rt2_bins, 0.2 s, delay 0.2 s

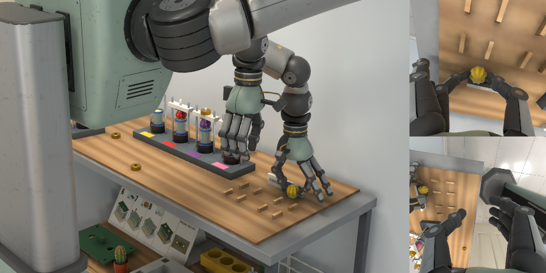R 338 -130 1058, -4 -1 -100, -98 -21 4, 44, tips 0 -32 145, 23 29 146, 0 30 147, -23 29 146. L 557 -101 879, 0 -3 -100, -17 98 -3, 29, tips 0 25 145, 23 -90 139, 0 -22 146, -23 -90 139. Base. Camera -599 -998 1578, 64 68 -36, 73 -68 1

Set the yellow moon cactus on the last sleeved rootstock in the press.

0 128 128 128 128 128 128 167 128 128 128 128 128 128 128 128 128 128 128 128 125 145 166 128 128 111 225 128 128 128 128 128 128 128 128 128 128 128 129 128 128 128
